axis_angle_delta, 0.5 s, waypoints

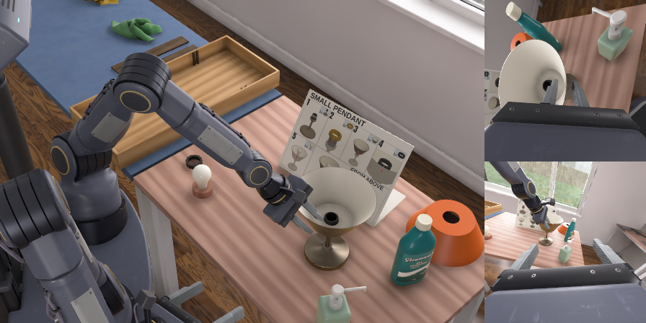R 293 -260 338, 86 47 -17, 50 -80 34, 110. L 562 -9 201, 61 -16 -78, -73 -50 -46, 28. Base. Camera 210 -896 1323, 15 70 -70, 98 -21 0

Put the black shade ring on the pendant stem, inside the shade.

right position: 7.5 0.4 -4.7; rotation: 0.91 -0.05 0.41 5.9; gripper: 7.0
left position: -4.4 3.2 4.0; rotation: -0.45 0.43 0.78 6.0; gripper: 6.8
base: 0.0 0.0 0.0
